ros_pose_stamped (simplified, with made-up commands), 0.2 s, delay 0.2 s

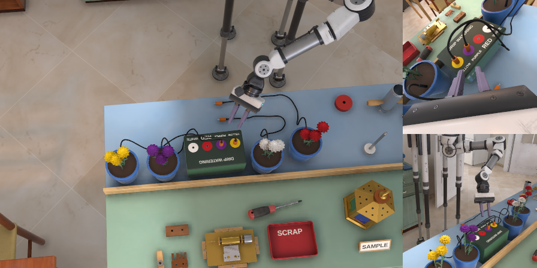R 815 -75 134, 67 -29 -68, -43 -90 -3, 26. Camera 1477 -123 1702, -36 -4 -93, -14 99 1
pose: {position: {x: 0.8152, y: -0.0746, z: 0.1336}, orientation: {x: 0.893, y: -0.207, z: 0.394, w: 0.072}}
gripper: {position: 0.0264}

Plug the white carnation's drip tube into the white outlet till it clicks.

pose: {position: {x: 0.7800, y: -0.0861, z: 0.1064}, orientation: {x: 0.833, y: -0.412, z: 0.337, w: 0.148}}
